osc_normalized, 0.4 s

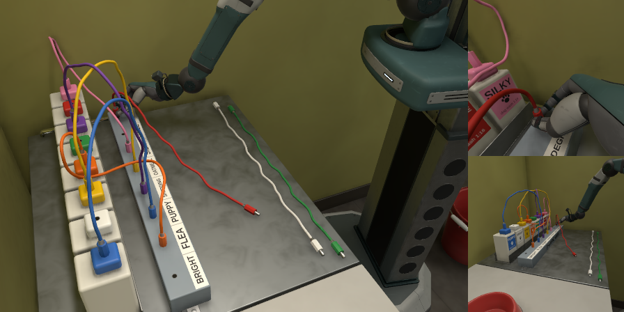R 796 -170 73, 76 37 -53, 44 -90 0, 2, tips 19 35 124, 16 58 126, 7 45 63. Base. Camera 636 862 726, -13 -76 -64, -99 16 1

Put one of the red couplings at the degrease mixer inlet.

[0.003, 0.001, 0.067, 0.000, 0.000, 0.000, 1.00, -0.009, 0.004, -0.004, 0.000, 0.000, 0.000, 0.000, 0.000, 0.000, 0.000, 0.000, 0.000]
